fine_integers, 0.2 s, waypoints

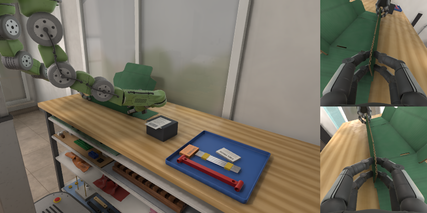R 525 -187 40, 5 87 -49, 98 -14 -15, 0, tips 19 -5 146, 18 7 147, -18 6 147, -18 -7 145. L 530 193 41, 1 -88 -48, -98 -11 16, 0, tips 19 5 145, 18 -8 147, -18 -7 146, -18 5 145. Base. Camera -317 -994 508, 77 53 -36, 58 -81 3
52514,-18720,4043,-17224,-13702,-8605,0,1855,-474,14584,1842,737,14727,-1842,583,14660,-1842,-658,14472,53002,19270,4058,16980,-13826,8329,0,1872,474,14475,1842,-756,14659,-1842,-703,14632,-1842,528,14487,0,0,0

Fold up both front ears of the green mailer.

52256,-19059,4070,-16115,-15312,-9564,0,1826,2079,13069,1842,-2780,12322,-1842,-3290,11477,-1842,1980,12942,52779,19642,4174,15947,-15447,9392,25,1855,-1675,13179,1842,2567,12379,-1842,3047,11664,-1842,-2398,12627,-7,1,1
